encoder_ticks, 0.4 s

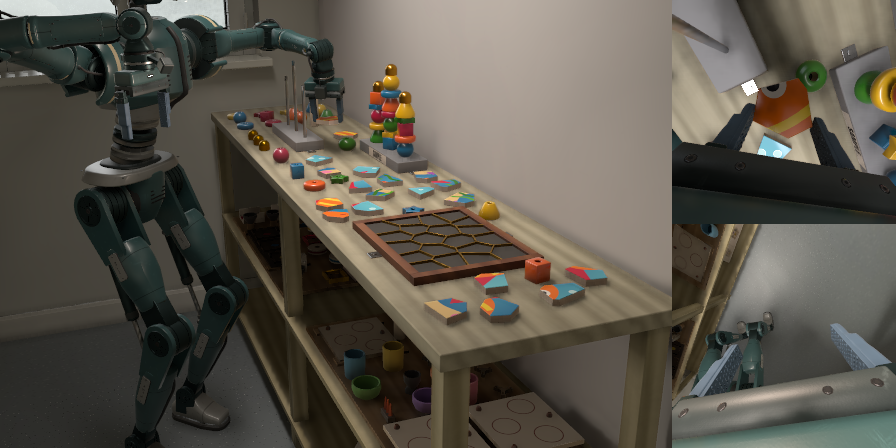R joints -9 109 21 113 -68 93 -152, 357 -393 260, 0 0 -100, 0 -100 0, 110. L joints 93 87 -98 119 -101 93 -50, 346 437 115, -3 20 -98, 99 14 0, 70. Torso joints 431. Base. Camera 1431 -1634 597, -43 84 -33, 89 45 -3
1949,3290,2281,3333,1272,3101,323,110,3111,3035,930,3399,898,3105,1479,70,431,0,0,2048

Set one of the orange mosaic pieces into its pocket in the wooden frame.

1949,3289,2281,3332,1272,3101,322,110,3111,3034,930,3399,898,3107,1481,67,431,29,-27,2048
